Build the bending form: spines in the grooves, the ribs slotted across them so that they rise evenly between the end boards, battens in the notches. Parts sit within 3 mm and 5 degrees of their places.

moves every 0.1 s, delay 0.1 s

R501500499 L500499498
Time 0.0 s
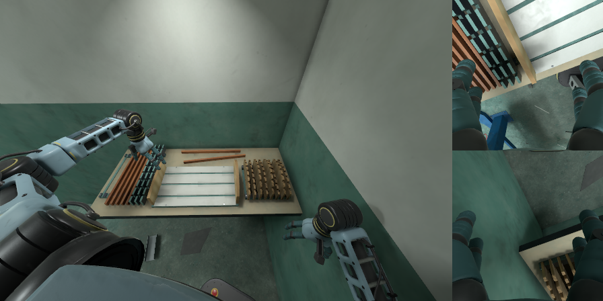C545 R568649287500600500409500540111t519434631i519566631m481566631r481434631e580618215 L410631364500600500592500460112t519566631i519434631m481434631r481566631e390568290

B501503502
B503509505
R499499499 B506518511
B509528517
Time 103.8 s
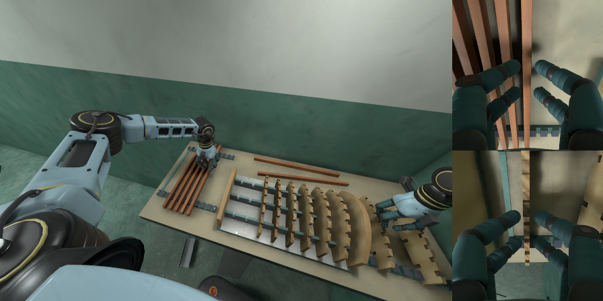C545 R629625295500600500596500472014t519485631i519515631m481515631r481485631e622553221 L477641364500600500596500472015t519515631i519484631m481484631r481516631e421558319

hold
hold
hold
R499508500
R500516500500500501500
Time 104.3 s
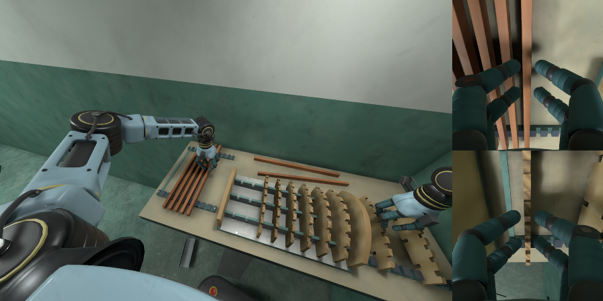C545 R629626296500600500596500472014t519485631i519515631m481515631r481485631e622553221 L477641364500600500596500472015t519515631i519484631m481484631r481516631e421558319

R500521500
R500520500t500505500i500496500m500496500r500504500
R499515499
R499510499t500505500i500496500m500496500r500504500
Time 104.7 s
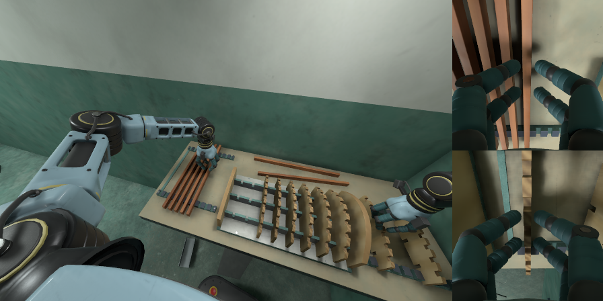C545 R629632296499600499596501472010t519487631i519514631m481514631r481486631e622555222 L477641364500600500596500472015t519515631i519484631m481484631r481516631e421558319

Rt500505500i500496500m500496500r500504500
Rt499500500i500501500m500501500r500504500
R500499499t500502499i500499499m500499499r500501499
R500498499t500510495i500485493m500485493r500513493
R500492499t500518491i500472485m500472485r500525486
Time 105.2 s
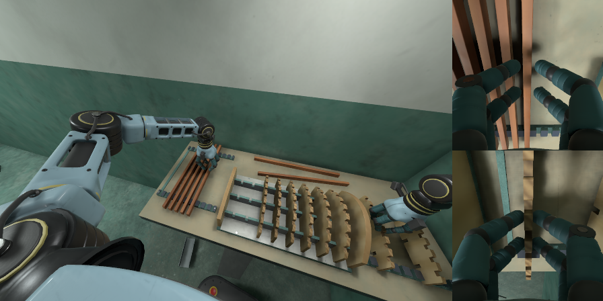C545 R629633296499600500596500472006t518490631i519512631m481512631r481489631e622556223 L477641364500600500596499472015t519515631i519484631m481484631r481516631e421558319

R499484499t500523487i500466478m500466478r500532479
R499471499e501488497 Le502500501
R499458499m500468479
R499444499
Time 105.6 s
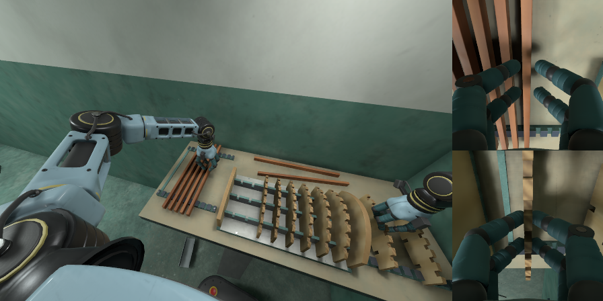C545 R629630296499600500596500472002t519491630i519510630m481510630r481491630e622554222 L477641364500600500596500472015t519515631i519484631m481484631r481516631e421558319

R497435500
R490431501
R480432504
R466439507e496480508
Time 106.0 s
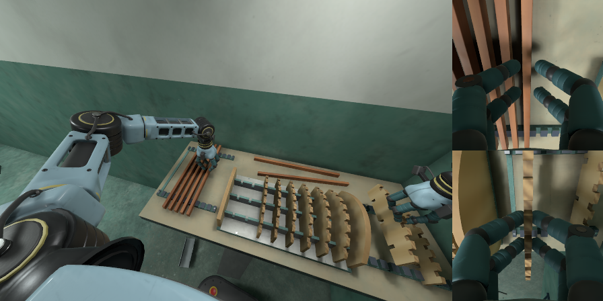C545 R628611296500600500596500472002t519491630i519510630m481510630r481491630e622549219 L477641364500600500596500472015t519515631i519484631m481484631r481516631e421558319

R453448511e494480515
R442461513e492480521
R435472515499500499500
R431483516
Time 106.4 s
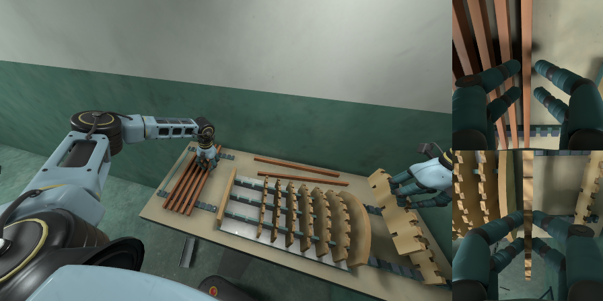C545 R615593299500600500596500472002t519491630i519510630m481510630r481491630e621543223 L477641364500600500596500472015t519515631i519484631m481484631r481516631e421558319

R429491516
R428497516
R428502516e482492537
R427505516e478492540
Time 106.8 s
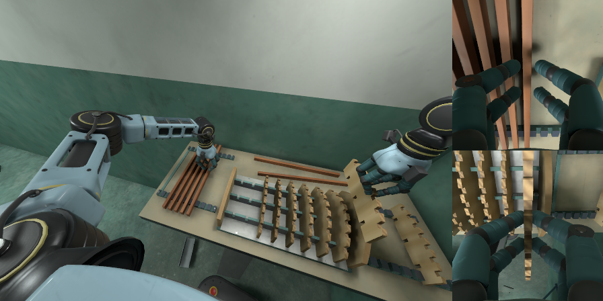C545 R593589305501600499596499472002t519491630i519510630m481510630r481491630e617539232 L477641364500600500596500472015t519515631i519484631m481484631r481516631e421558319

R428507516
R428509516
R428510516
R429512516501500500500
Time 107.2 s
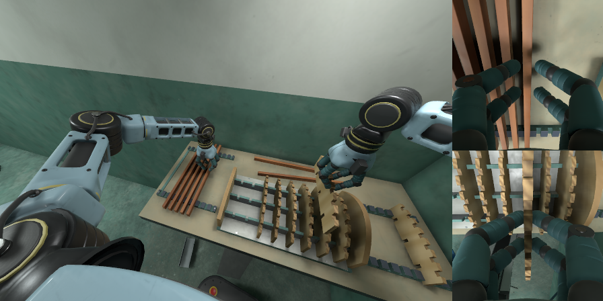C545 R567591311501600499596498472002t519491630i519510630m481510630r481491630e607536249 L477641364500600500596500472015t519515631i519484631m481484631r481516631e421558319

R430514516e459501542
R431518515e456503540
R432523515e454508538
R436531514e454514535
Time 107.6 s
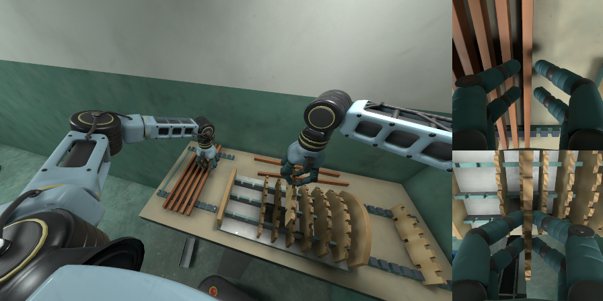C545 R544596316502600499596498472002t519491630i519510630m481510630r481491630e593537262 L477640364500600500596499472015t519515631i519484631m481484631r481516631e421558319

R443539512e455519531
R455545509
R469546506501500500500
R482540503
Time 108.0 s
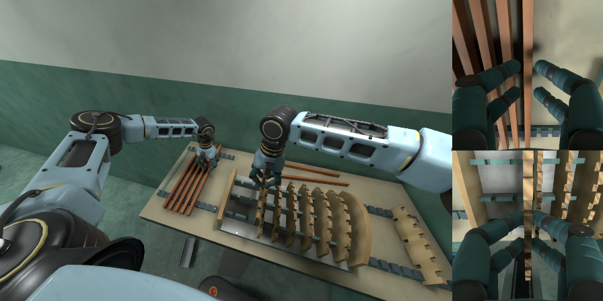C545 R528607320502600499596498472002t519491630i519510630m481510630r481491630e583541269 L477641364500600500596499472015t519515631i519484631m481484631r481516631e422558319

R491530501
R497519500
hold
hold
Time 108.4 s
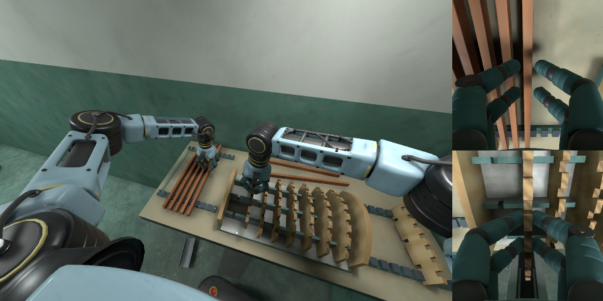C545 R523618321502600499596498472002t519491630i519510630m481510630r481491630e578547272 L477640364500600500596499472015t519515631i519484631m481484631r481516631e422558319

hold
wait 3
R501499498
R502499498
hold
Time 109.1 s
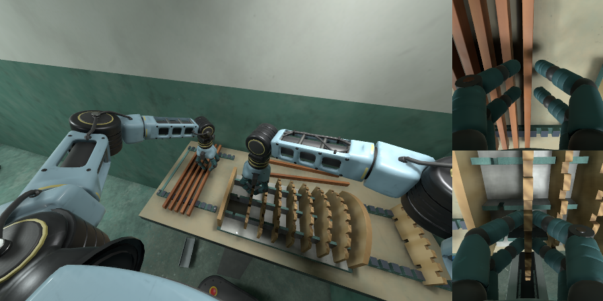C545 R523619321502600499596498472002t519491630i519510630m481510630r481491630e578547272 L477640364500600500596499472015t519515631i519484631m481484631r481516631e422558319

hold
hold
R500505498
R500511498499499501500
R500517498
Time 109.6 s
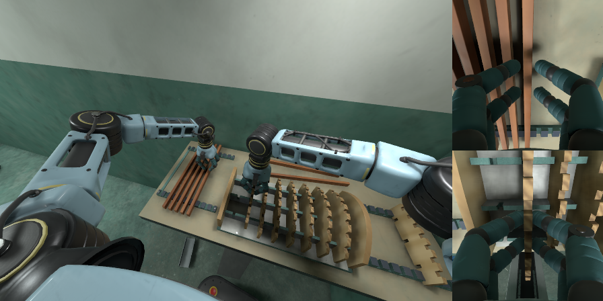C545 R523619321502600499596498472002t519491630i519510630m481510630r481491630e579548272 L477640364500600500596499472015t519515631i519484631m481484631r481516631e422558319

R500518499
R500517498
R501515498
R501513498
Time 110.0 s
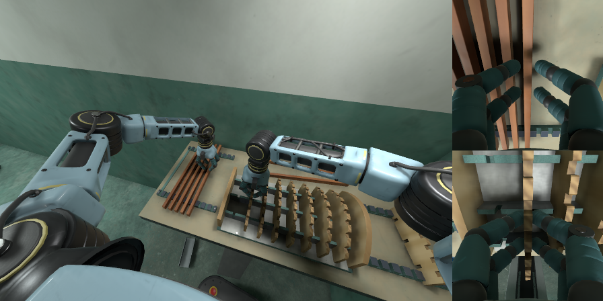C545 R523625321501600498596498473002t519491630i519510630m481510630r481491630e578552272 L477640364500600500596499472015t519515631i519484631m481484631r481516631e422558319

R501513499e497505501
R501512499
R501511498
R500507498
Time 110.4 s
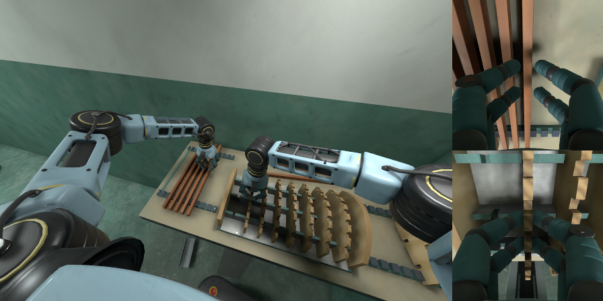C545 R523630321501600498596498473002t519491630i519510630m481510630r481491630e577553272 L477641364500600500596499472015t519515631i519484631m481484631r481516631e422558319

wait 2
Rt500516492i500474485m500475485r500524486
Rt500506497i500491496m500491496r500509496
Rt500499500i500501500m500501500r500499500
Rt500497500i500503500m500503500r500497500
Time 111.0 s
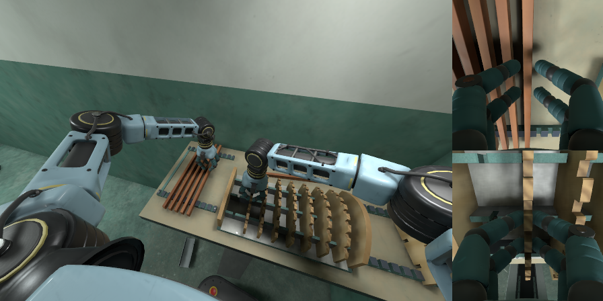C545 R523631321501600499596498473004t519490630i519511630m481511630r481490630e577554273 L477641364500600500596499472015t519515631i519484631m481484631r481516631e422558319

Rt500497500i500503500m500503500r500497500
hold
hold
Rt500498500r500498500
Rt500498500i500501500m500501500
